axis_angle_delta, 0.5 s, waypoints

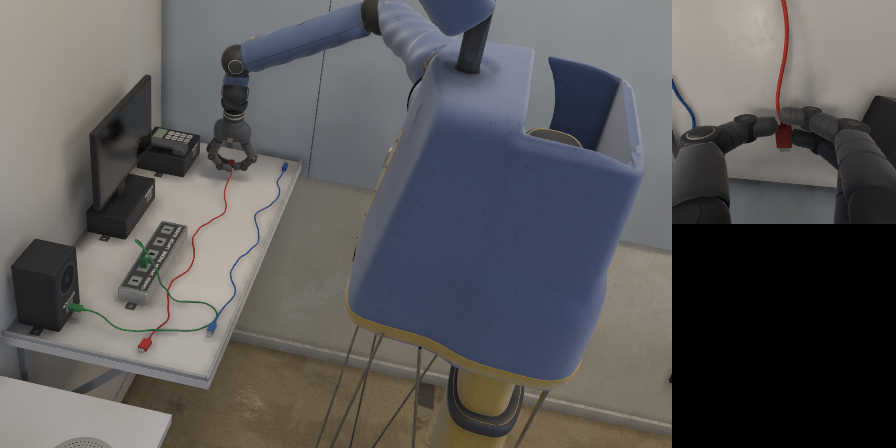R 700 -703 41, 3 -6 -100, 98 19 1, 7, tips 0 -19 159, 15 3 159, -15 19 161. Base. Camera 25 1228 1289, 14 -81 -57, -96 -25 13

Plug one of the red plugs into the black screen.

position: -1.6 5.0 2.2; rotation: -0.28 -0.25 0.93 20.1; gripper: 0.0; thumb: 0.0 1.9 -1.2; index: 0.0 -1.4 -0.8; middle: 0.0 -1.8 -0.9
base: 0.0 0.0 0.0
